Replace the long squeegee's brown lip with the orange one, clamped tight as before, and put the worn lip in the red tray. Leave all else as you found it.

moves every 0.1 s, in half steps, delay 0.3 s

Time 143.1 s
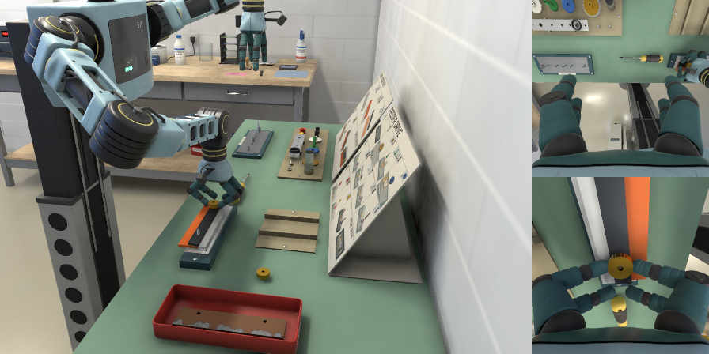C524 R471631500500600500408500539022t519481609i519520609m481514606r481486606e441560432 L493554570500600500482500402111t519566631i519434631m481434631r481566631e465514640

R505500482500614500500t500501499i500499499
R501500488500576498500t500499500i500501500m500501500r500499500
R500498494500538498500t500497500i500503500m500503500r500497500
R498500498500516500500t500496500i500504500m500505500r500495500
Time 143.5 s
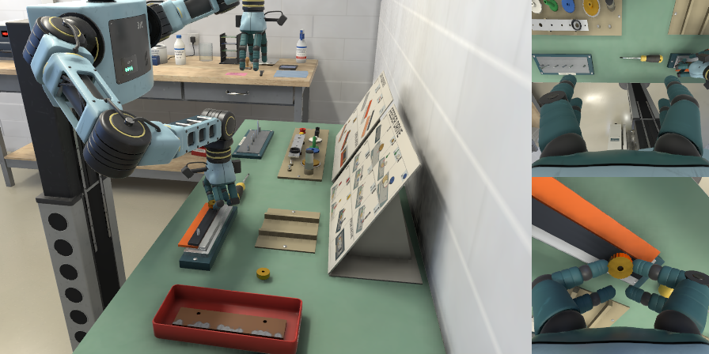C524 R474632497500600500471500596022t519481609i519520609m481514606r481486606e437564431 L493554570500600500482500402111t519566631i519434631m481434631r481566631e465514640

hold
Ri500501500m500505501r500495501
Rm500505502r500495502
hold
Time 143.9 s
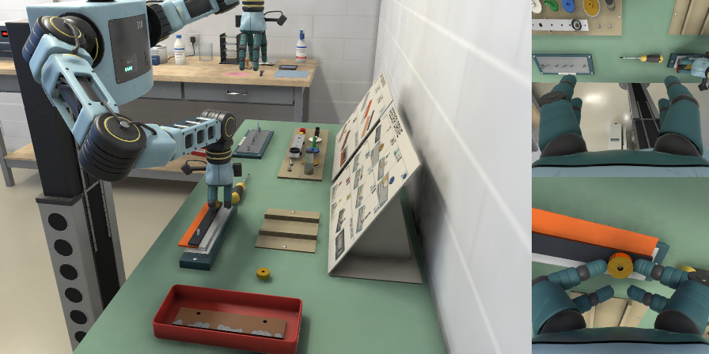C524 R474632496500600500495500600029t519477609i519523609m481517606r481483606e435565431 L493554570500600500482500402111t519566631i519434631m481434631r481566631e465514640

R498498502500492500500m500503502r500497502
R498498504500482500500r500498501
R497498508500450500500
R493498514500410500500
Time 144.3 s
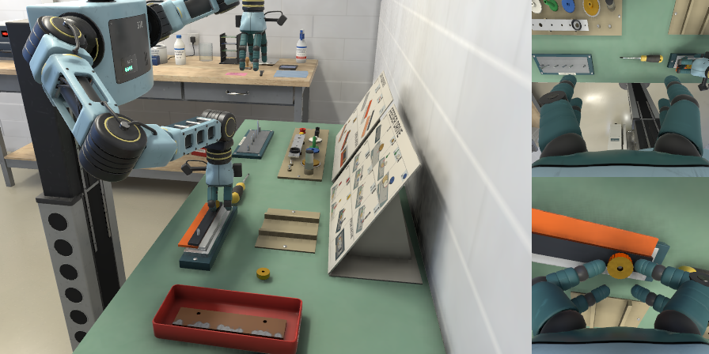C524 R474632496500600500495500600031t519476609i519523609m481522608r481478608e435566431 L493554570500600500482500402111t519566631i519434631m481434631r481566631e465514640

R489498517500374500500m500501500
R485498519500356500500
R481500517500350500500e524472502
R477500512500350500500
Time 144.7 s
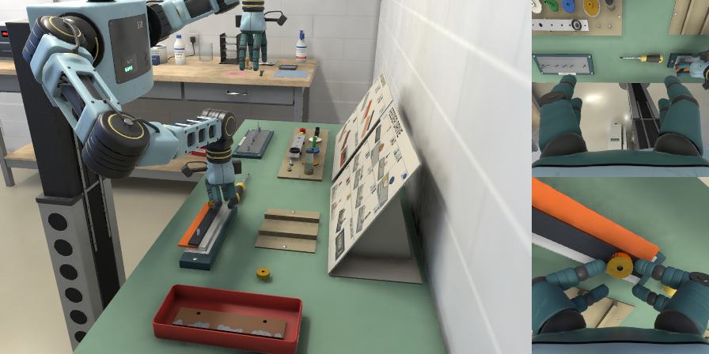C524 R474631498500600500461500592030t519476609i519523609m481523609r481477609e437565431 L493554570500600500482500402111t519566631i519434631m481434631r481566631e465514640

R475498506500350500500
R474498502500350500500
R474498496500348500500
R475500490500348500500e509466491
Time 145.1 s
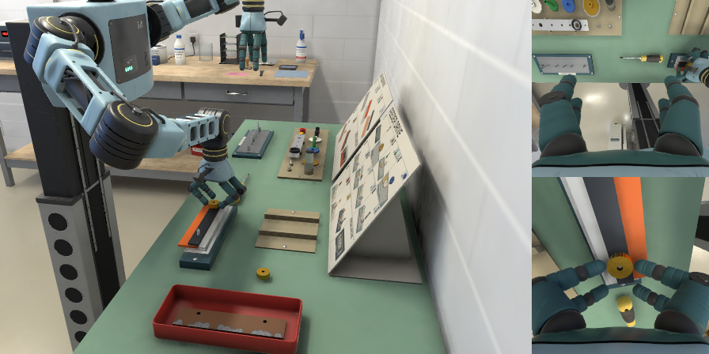C524 R471631500500600500404500529030t519476609i519523609m481524609r481477609e440560432 L493554570500600500482500402111t519566631i519434631m481434631r481566631e465514640

R479500486500348500500e507466488
R481500481500350500500e507462488
R486500479500350500500
R490498477500350500500
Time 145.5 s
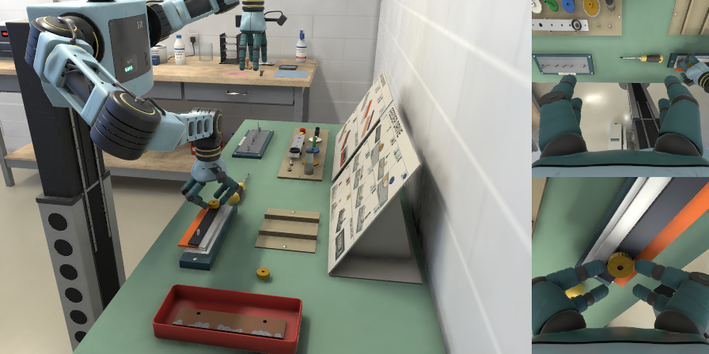C524 R467631500500600500418500443030t519476609i519523609m481524609r481477609e442556431 L493554570500600500482500402111t519566631i519434631m481434631r481566631e465514640

R496498476500350500500
R502498476500350500500
R508500477500348500500e508462497
R512500479500348500500
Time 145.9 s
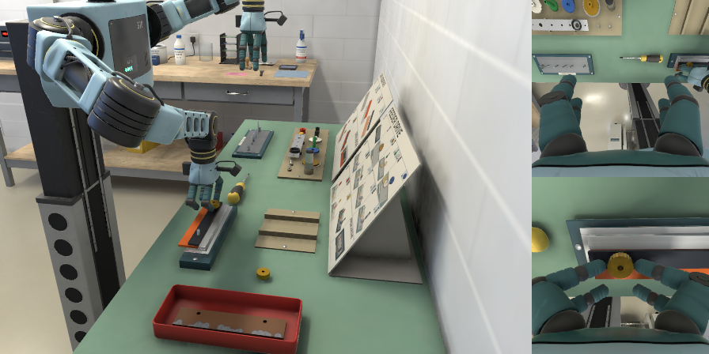C524 R465631496500600500493500400030t519476609i519523609m481524609r481477609e443549428 L493554570500600500482500402111t519566631i519434631m481434631r481566631e465514640

R515498483500348500500
R519498487500350500500
R521498493500348498500
R520500497498348498500
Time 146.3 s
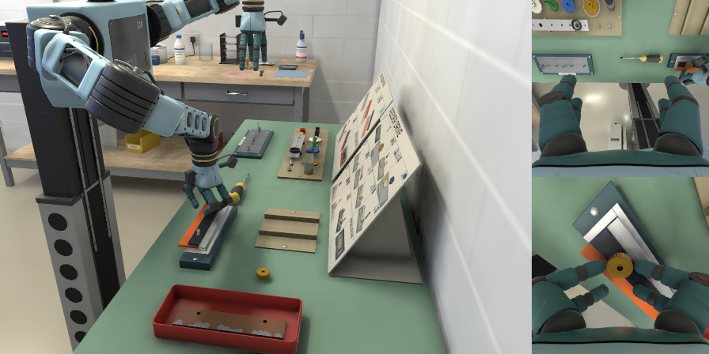C524 R466632492500600500574500433030t519476609i519523609m481524609r481477609e444543427 L493554570500600500482500402111t519566631i519434631m481434631r481566631e465514640

R522498504498348498500e526468522
R521498510498350500500
R517498509498370500500t500505500i500495500m500495500r500505500
R509500509500406500500
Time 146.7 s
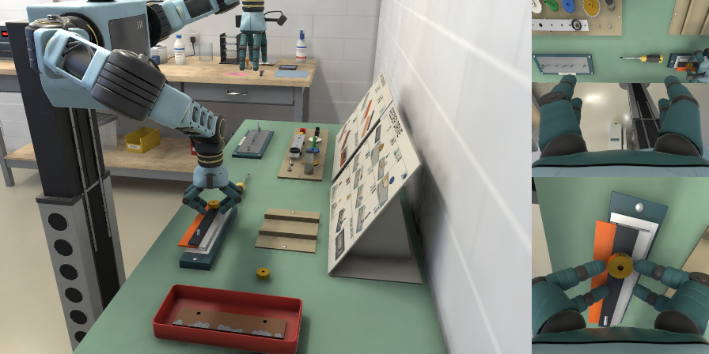C524 R470631491501600500599499516030t519476609i519523609m481524609r481477609e446539429 L493554570500600500482500402111t519566631i519434631m481434631r481566631e465514640

R504500504t500505500i500495500
R498500500500492500500t500499500i500500499m500495501r500505501
R492500495500540500500t500501499i500498499m500499500r500501500
R487500491500588500500t500503498i500495497m500498498r500502498
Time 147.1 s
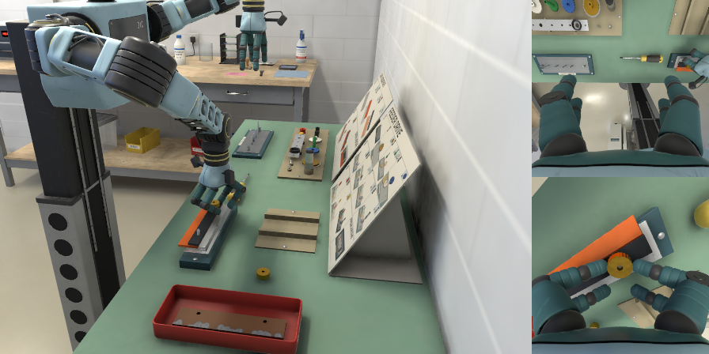C524 R473631493501600500564500577024t519480609i519520610m481520609r481480609e450534433 L493554570500600500482500402111t519566631i519434631m481434631r481566631e465514640

R481500489500626500500t500505498i500493497m500497497r500503497
R477500490500644500500t500504498
R474500496500650500500t500504498e479522480
R474500500502652500500e481522485
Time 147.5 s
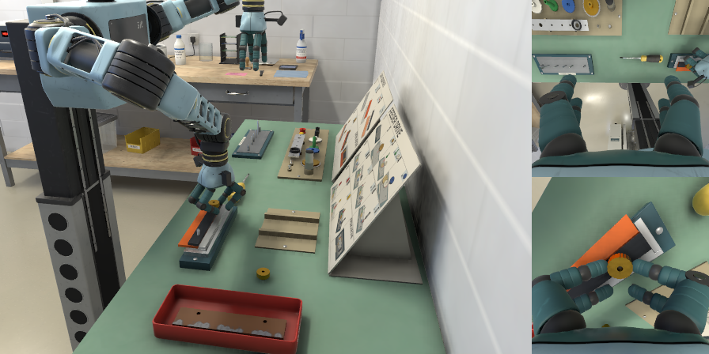C524 R472631492500600500583500556023t519480609i519520609m481517608r481483608e450535432 L493554570500600500482500402111t519566631i519434631m481434631r481566631e465514640

R475498506502652500500
R477500510500652500500
R479498516500652500500
R483500519500652500500
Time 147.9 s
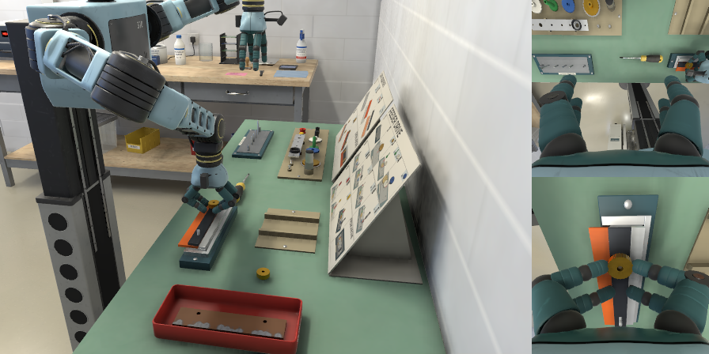C524 R468632491500600500596500472022t519481609i519519609m481515606r481486606e446539428 L493554570500600500482500402111t519566631i519434631m481434631r481566631e465514640

R488500521500650500500
R494500524500650500500
R500500524500652498500e499532510
R504500524500652498500e501530512
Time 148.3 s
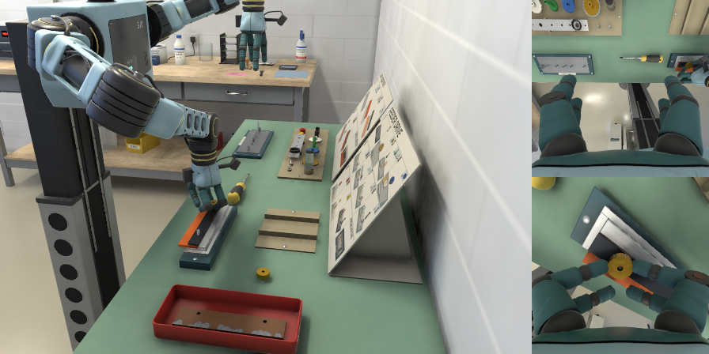C524 R465632494500600500537500407022t519481609i519519609m481515606r481486606e444545428 L493554570500600500482500402111t519566631i519434631m481434631r481566631e465514640

R510498521500652498500
R515498519502650500500
R517500513502650500500
R519500509500652500500
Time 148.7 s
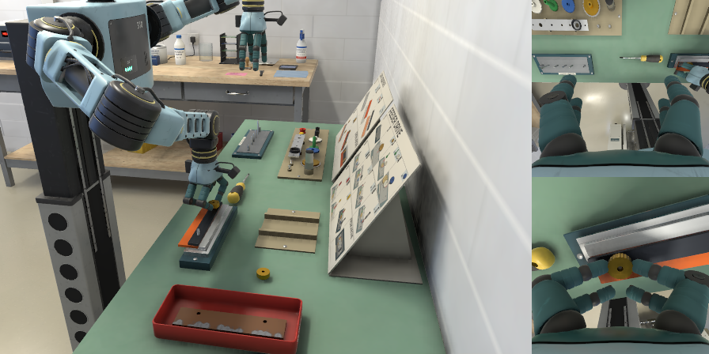C524 R465632498500600500451500413022t519481609i519519609m481515606r481486606e443551429 L493554570500600500482500402111t519566631i519434631m481434631r481566631e465514640

R522500504500652500500
R522500500500652500500e491526507
R521500493500650498500e488522503
R519500487500650498500e486522501
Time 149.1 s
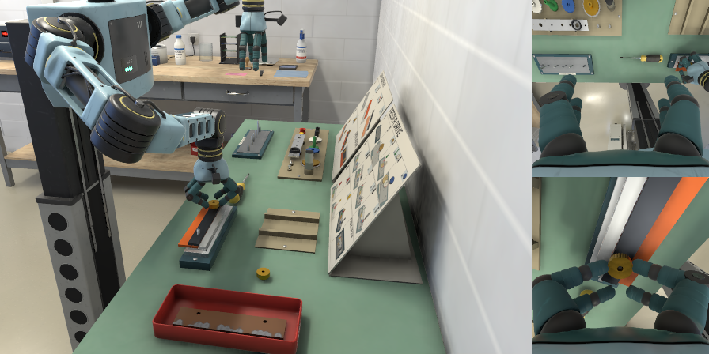C524 R469632500500600500401500484022t519481609i519519609m481515606r481486606e442557431 L493554570500600500482500402111t519566631i519434631m481434631r481566631e465514640

R515500483500650500500e480524499
R511500481500652500500e476524496
R507500480500632500500t500502499i500497498e478520496
R503500484500596500500t500501500i500501500
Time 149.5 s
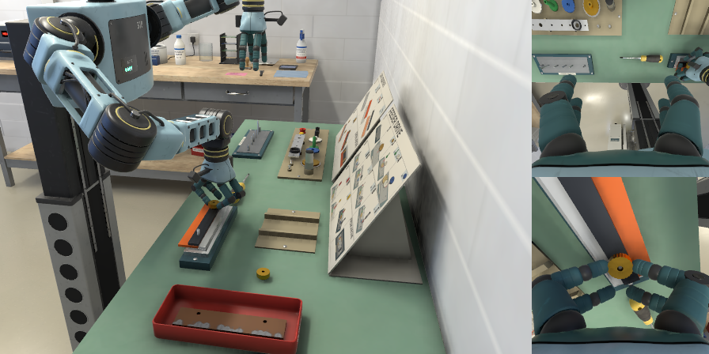C524 R472632499500600500426500567022t519481609i519519609m481515606r481486606e440562432 L493554570500600500482500402111t519566631i519434631m481434631r481566631e465514640

R501498490500556500500t500498500i500502500m500502500r500498500
Rt500496500i500504500m500505500r500495500
Rt500496500
R498500500m500503500r500497500
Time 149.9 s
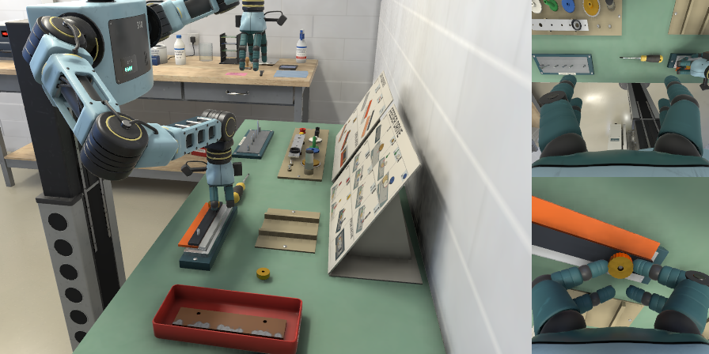C524 R474632496500600500489500599024t519480609i519521609m481515606r481486606e436565431 L493554570500600500482500402111t519566631i519434631m481434631r481566631e465514640

Rt500499500m500504501r500496501
Rm500504502r500496502
R498500500500498500500r500496502
R498500502500488500500r500497502
R498500506500470500500
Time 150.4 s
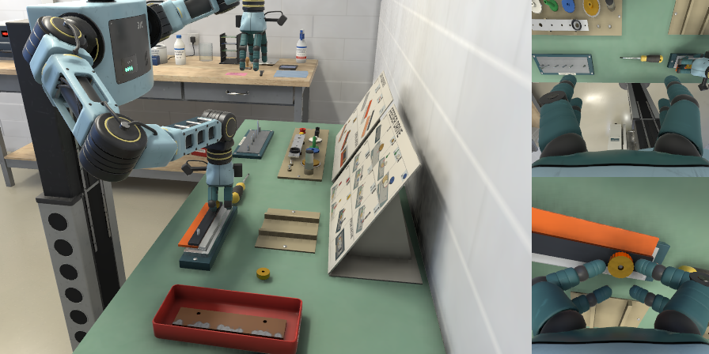C524 R474632496500600500495500600031t519476609i519524609m481519607r481481606e435566431 L493554570500600500482500402111t519566631i519434631m481434631r481566631e465514640

R495498514500430498500m500501501
R491498517500390498500
R487500519500362500500
R483500517498352500500e526472504
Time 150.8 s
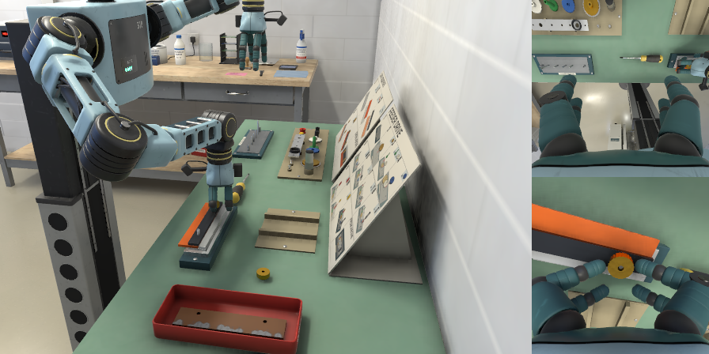C524 R474632496500600500489500599031t519476609i519524609m481523608r481477609e436565431 L493554570500600500482500402111t519566631i519434631m481434631r481566631e465514640

R479500514498350500500
R475498510500350500500
R474498504500350500500
R474498498500350500500
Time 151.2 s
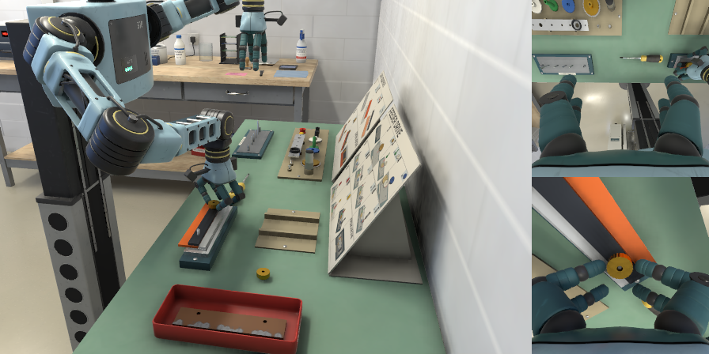C524 R472632499500600500426500567031t519476609i519524609m481523609r481477609e439563432 L493554570500600500482500402111t519566631i519434631m481434631r481566631e465514640

R475500492500348500500
R477500488500348500500e511464491
R481500485500350500500
R483498481500350500500
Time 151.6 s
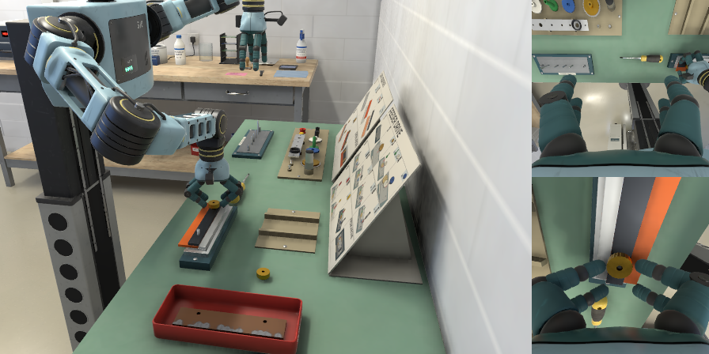C524 R469632501501600500401501484031t519476609i519524609m481523609r481477609e442558431 L493554570500600500482500402111t519566631i519434631m481434631r481566631e465514640

R488498477498350500500
R492498475498348500500
R500500476498348500500
R504500476500350502500e508460495
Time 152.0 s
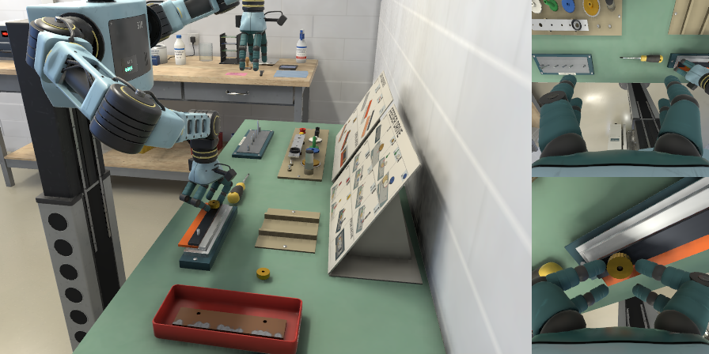C524 R465632498501600500451501413031t519476609i519524609m481523609r481477609e443552429 L493554570500600500482500402111t519566631i519434631m481434631r481566631e465514640

R510500479500350502500e512458499
R513498481500350500500
R519498485500348500500
R519498489500348500500
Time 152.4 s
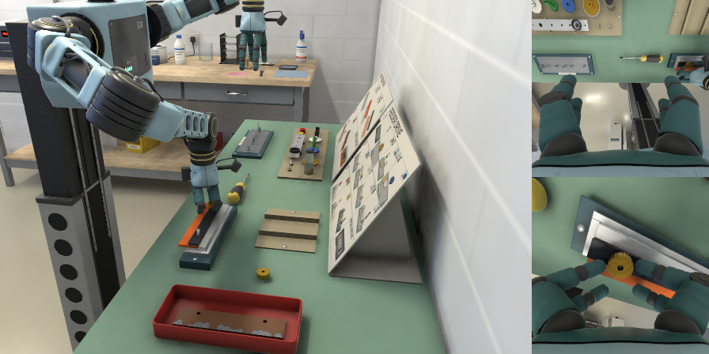C524 R465632494501600500537500407031t519476609i519524609m481523609r481477609e443546428 L493554570500600500482500402111t519566631i519434631m481434631r481566631e465514640

R520498495498348500500
R522498500498350500500
R521498508500350500500
R519500509500356500500t500505500i500495500m500495500r500505500e526474526
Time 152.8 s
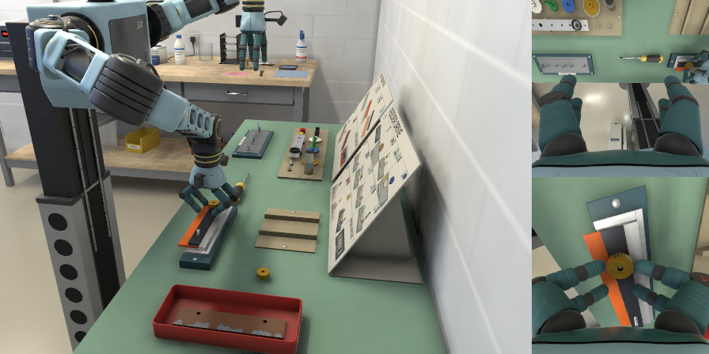C524 R468632491500600500596500471031t519476609i519524609m481523609r481477609e446540428 L493554570500600500482500402111t519566631i519434631m481434631r481566631e465514640

R513500509500386500500
R508500507500426500500t500505500i500495500m500495500
R502498502500474500500t500499500i500495500m500495500r500505500
R496498498500514500500t500501499i500498498m500499499r500501499
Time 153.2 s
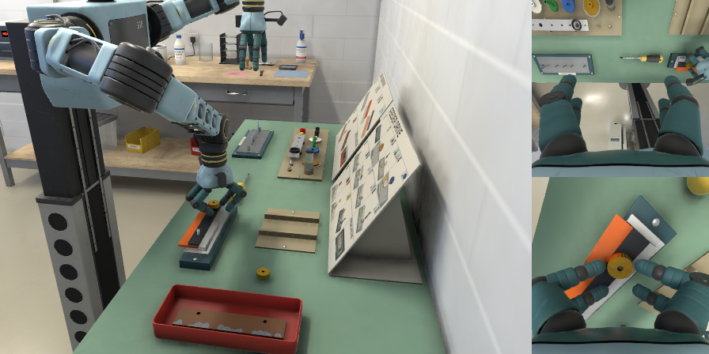C524 R472632492500600500583500556030t519477609i519523609m481523609r481477609e449536432 L493554570500600500482500402111t519566631i519434631m481434631r481566631e465514640

R490498493500566500500t500503498i500496497m500498498r500502498
R483500489500608500500i500497497
R477500490500638500500i500496498m500498499r500502499
R474500494500648500500r500501500
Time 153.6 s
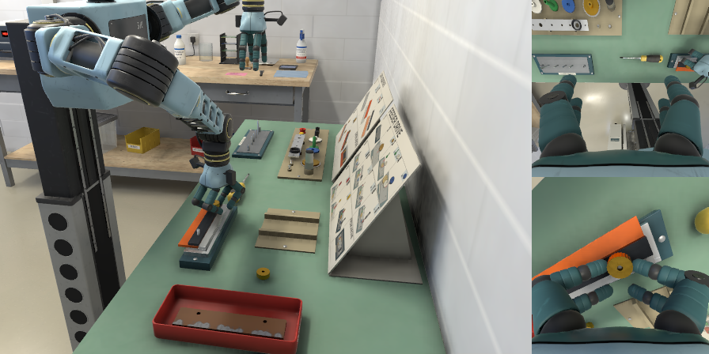C524 R473632493500600500564500577024t519479609i519520610m481517609r481483609e451534433 L493554570500600500482500402111t519566631i519434631m481434631r481566631e465514640

R474500500500650500500
R474498504500652498500e481528487
R475498510500652498500e485528491
R479498514500652500500e488528495
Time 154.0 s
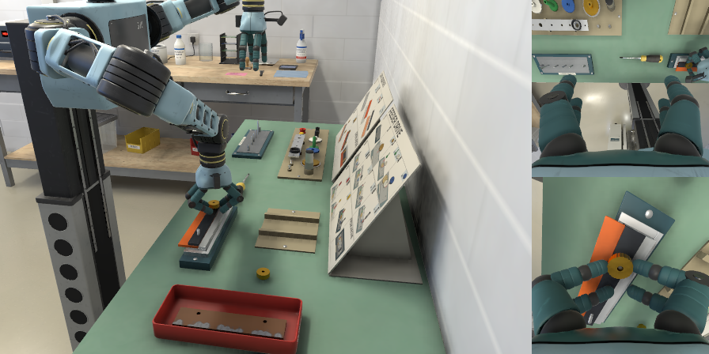C524 R470632491500600500599500516023t519480609i519520609m481516607r481484607e447538430 L493554570500600500482500402111t519566631i519434631m481434631r481566631e465514640

R483500517500652500500e492530499
R486500521500652500500
R492500523500650498500
R496498524500650498500
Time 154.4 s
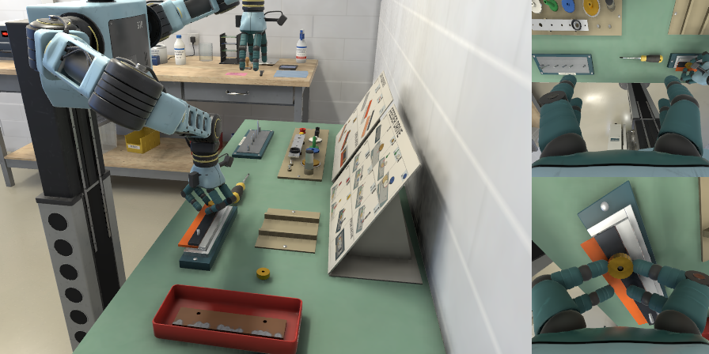C524 R466632493500600500574500433023t519481609i519520609m481515607r481484607e444543428 L493554570500600500482500402111t519566631i519434631m481434631r481566631e465514640

R502498522502652498500
R506498523502652500500
R513500519502652500500e499532514
R515500515500650500500
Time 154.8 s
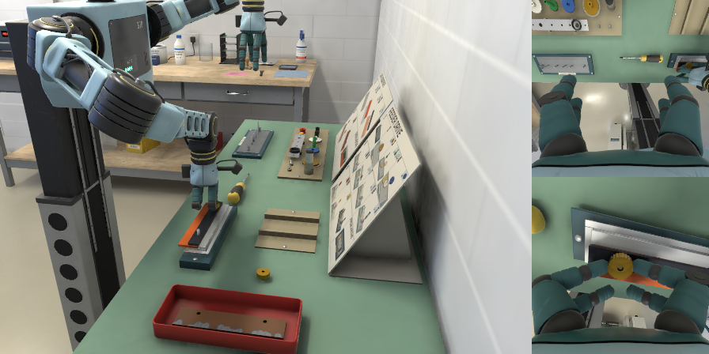C524 R465632496500600500494500400023t519481609i519520609m481515607r481484607e443549429 L493554570500600500482500402111t519566631i519434631m481434631r481566631e465514640

R519498511500652500500
R521498508500652500500
R522498500500652498500
R520498495500650498500
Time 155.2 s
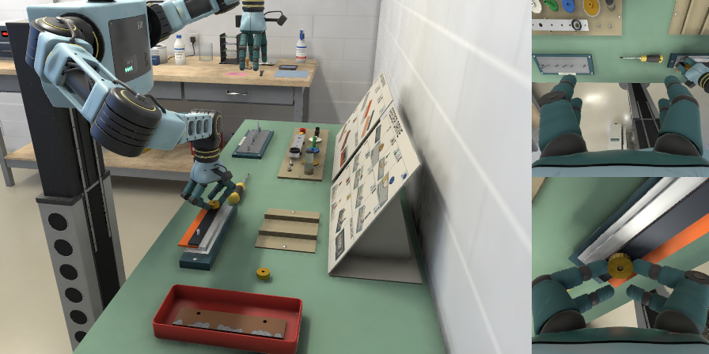C524 R467632500500600500418500443023t519481609i519520609m481515607r481484607e443555431 L493554570500600500482500402111t519566631i519434631m481434631r481566631e465514640

R519498489500650500500e486522503
R517498485500650500500e486520501
R513498483500652500500e482520499
R509500481500646500500t500502499i500497498e478522496
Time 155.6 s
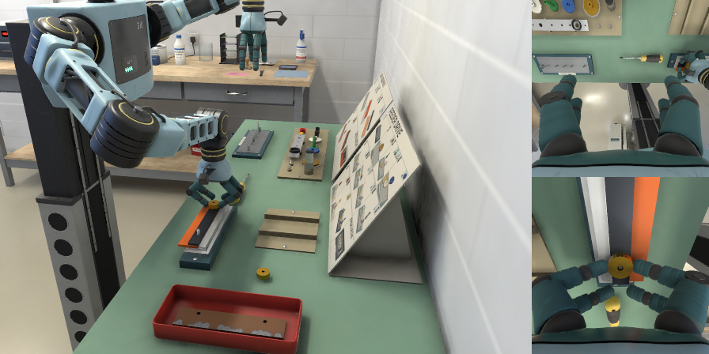C524 R471632500500600500404500529023t519481609i519520610m481515607r481484607e441560432 L493554570500600500482500402111t519566631i519434631m481434631r481566631e465514640

R505498482500614500500t500501500i500499499
R501498488500576498500t500499500i500501500m500501500r500499500
R498498494500538498500t500497500i500503500m500503500r500497500
R496500498500516500500t500496500i500504500m500505500r500495500
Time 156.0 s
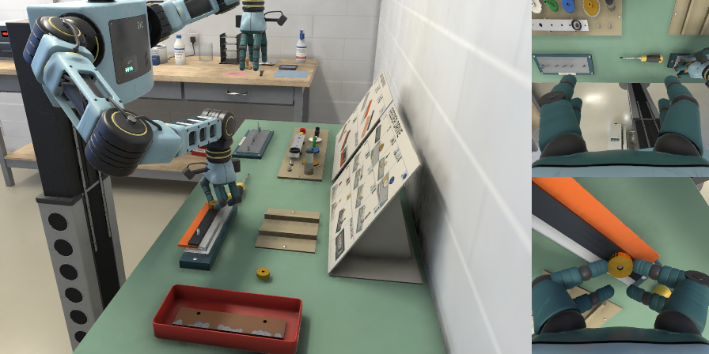C524 R474632498500600500462500593023t519480609i519520610m481515607r481484607e437564431 L493554570500600500482500402111t519566631i519434631m481434631r481566631e465514640

Rm500504500r500496500
Rt500499500i500501500m500505501r500496501
Rm500504501r500497501
Rr500497501
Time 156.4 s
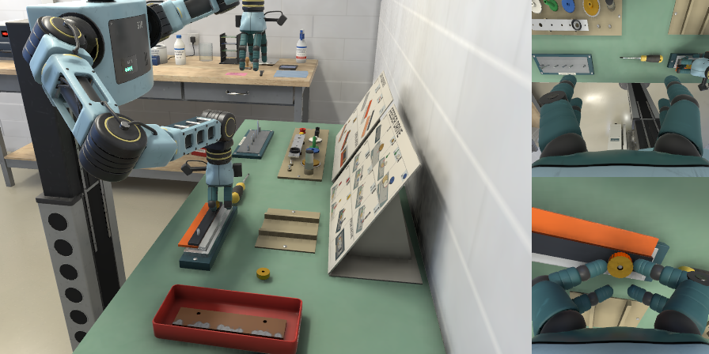C524 R474632496500600500495500600028t519478609i519522610m481517607r481482607e435565431 L493554570500600500482500402111t519566631i519434631m481434631r481566631e465514640

R498482500t500499500i500501500m500503501r500496501
R498454500500498500500r500497501
R507438486498476500500m500502501
R521440465498440500500
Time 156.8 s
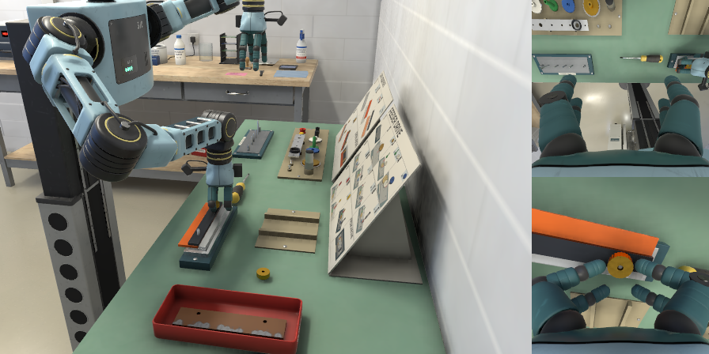C524 R474632496500600500496500600031t519477609i519524610m481522608r481478608e435566431 L493554570500600500482500402111t519566631i519434631m481434631r481566631e465514640

R534456442498404500500
R540476427500378500500
R540490417500366500500
R539498411500360500500
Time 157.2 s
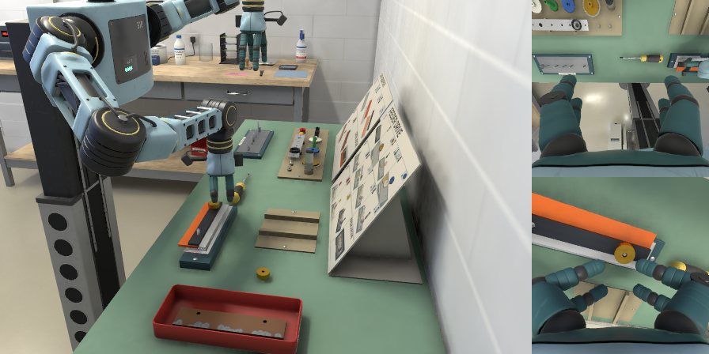C524 R476623494500600500483500598033t519476609i519525610m481524609r481476609e436562429 L493554570500600500482500402111t519566631i519434631m481434631r481566631e465514640

R537498408500358500500
R535498404498358500500
R535498400498358500500e482464477
R534498394498358498500
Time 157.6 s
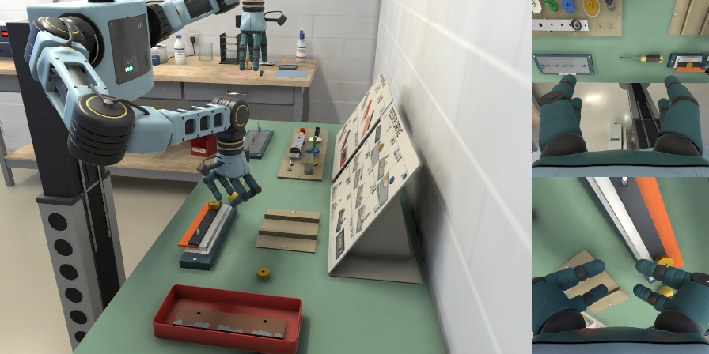C524 R483621481500600500420500560033t519476609i519525610m481524609r481476609e434554423 L493554570500600500482500402111t519566631i519434631m481434631r481566631e465514640

R534500390500358500500
R534504386500358500500
R532520398500376500500
R524548426498408498500
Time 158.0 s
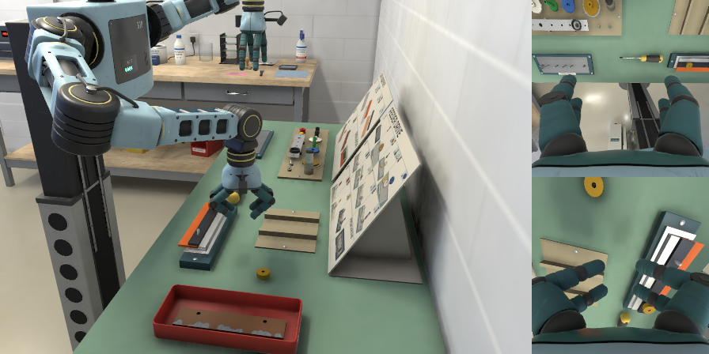C524 R490621464500600500402500480033t519476609i519525610m481524609r481476609e430548419 L493554570500600500482500402111t519566631i519434631m481434631r481566631e465514640

R513570455498444498500
R505580480
R500566494
hold
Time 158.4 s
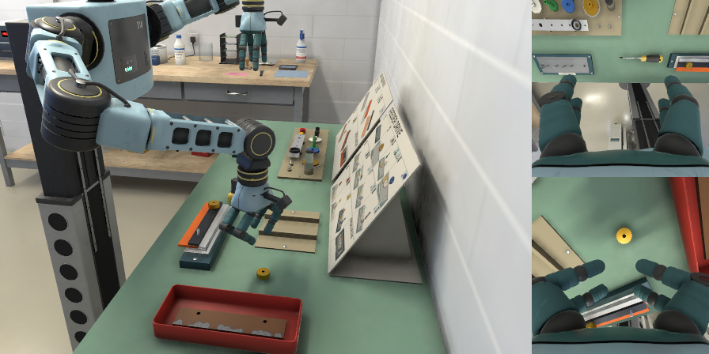C524 R496624447499600501441500420033t519475609i519525610m481524609r481476609e428547417 L493554570500600500482500402111t519566631i519434631m481434631r481566631e465514640

hold
R498502502
hold
R498500502
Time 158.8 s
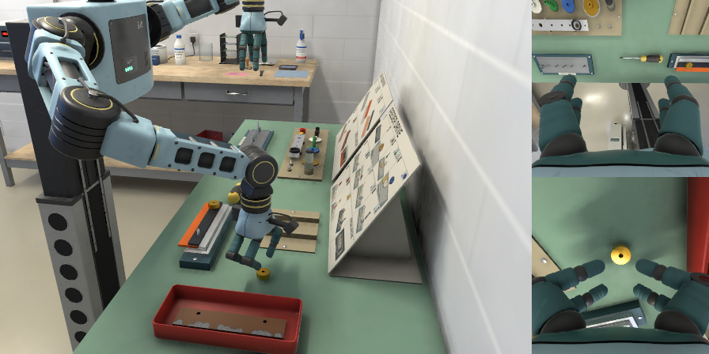C524 R497635444500600500450500413033t519476609i519525610m481524609r481476609e430551419 L493554570500600500482500402111t519566631i519434631m481434631r481566631e465514640

hold
hold
R496514502
R494530500
R494542500
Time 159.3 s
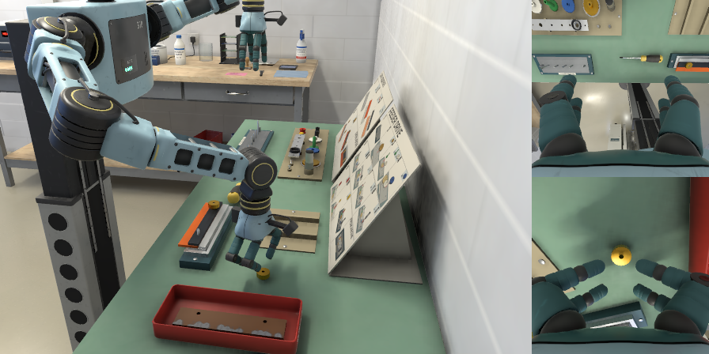C524 R497636444500600500450500413033t519475609i519525610m481524609r481476609e430551419 L493554570500600500482500402111t519566631i519434631m481434631r481566631e465514640

R496540500
R498526502
Rt500505500i500495499m500495500r500505500
Ri500490499
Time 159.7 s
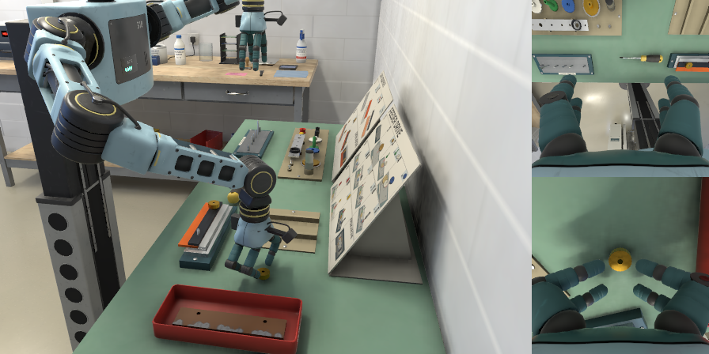C524 R496641444500600500450500413033t519475609i519525610m481524609r481476609e430553420 L493554570500600500482500402111t519566631i519434631m481434631r481566631e465514640

R498496500t500505500m500495500r500505500
Rt500505500i500495500m500495500r500505500
Rt500500499i500502499m500495500r500505500
Rt500502498i500497498m500498499r500501499
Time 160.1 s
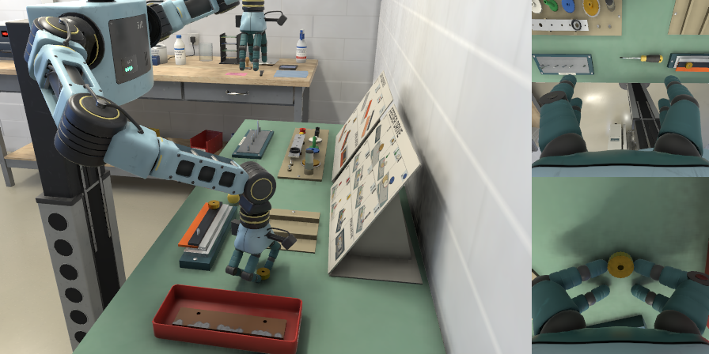C524 R496643444500600500450500413024t519479609i519520609m481521609r481479609e431554421 L493554570500600500482500402111t519566631i519434631m481434631r481566631e465514640

Rt500503497i500493495m500497497r500503497
Ri500492496
Rt500504498i500492496m500497498r500503498
R498482502i500493497
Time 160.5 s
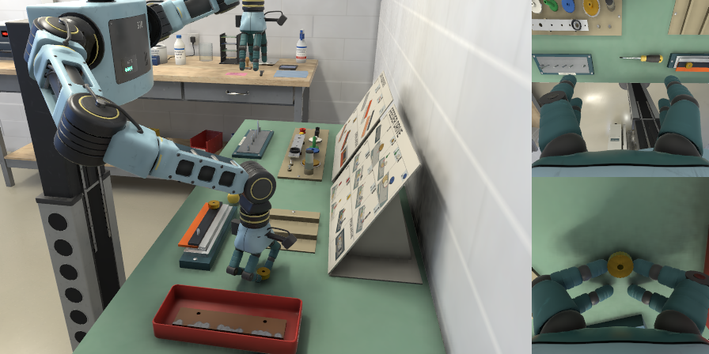C524 R496643444500600500450500413024t519480609i519520610m481517609r481483609e431554421 L493554570500600500482500402111t519566631i519434631m481434631r481566631e465514640

R498452502m500499500
R496422502502494500500
R490400501502486500500
R476400504500458500500
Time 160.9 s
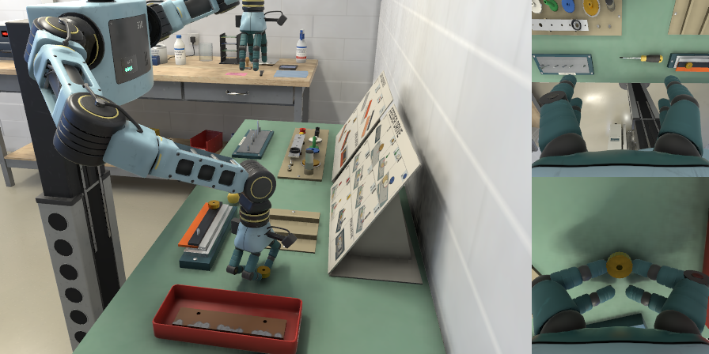C524 R496642444500600500450500413022t519480609i519518609m481514606r481486606e431554421 L493554570500600500482500402111t519566631i519434631m481434631r481566631e465514640

R457414509500420500500
R443440516500386500500e462466475
R435468517500364502500e461474479
R436486519500356502500e465480483
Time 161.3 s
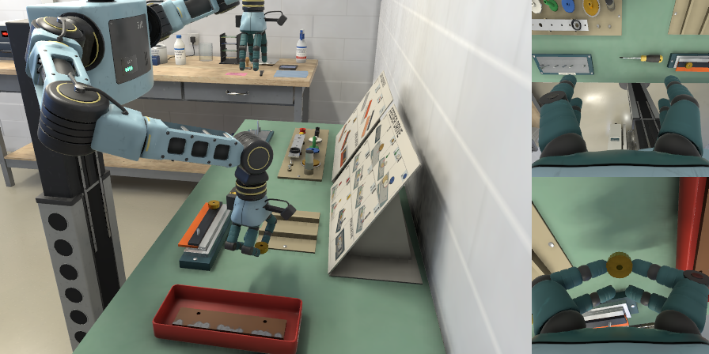C524 R494626444501600500463500407022t519480609i519518609m481514607r481486606e427548417 L493554570499600500482500402111t519566631i519434631m481434631r481566631e465514640

R440496520500354502500e471486488
R444498524500354502500
R446500526500354500500
R450500530500354500500
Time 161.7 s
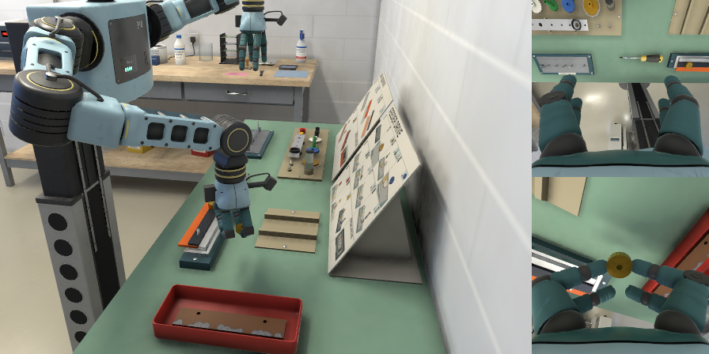C524 R484620447501600500539500408022t519480609i519518609m481514607r481486606e420543413 L493554570500600500482500402111t519566631i519434631m481434631r481566631e465514640

R451500535500354500500
R455502539500358502500
R459506539500366502500
R467516534500394502500
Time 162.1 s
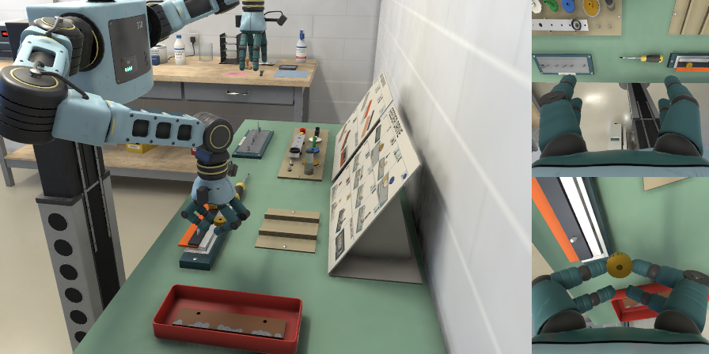C524 R475621451501600500596499470022t519480609i519518610m481514607r481486606e414541411 L493554570499600500482500402111t519566631i519434631m481434631r481566631e465514640

R478532520500434500500
R489534511
R496524504
hold
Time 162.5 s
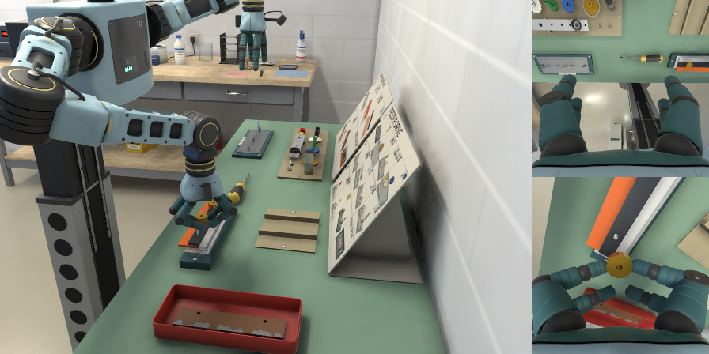C524 R468622457500600500591500542022t519480609i519518610m481514607r481486606e413542410 L493554570500600500482500402111t519566631i519434631m481434631r481566631e465514640

hold
R498498500500500500500
hold
hold
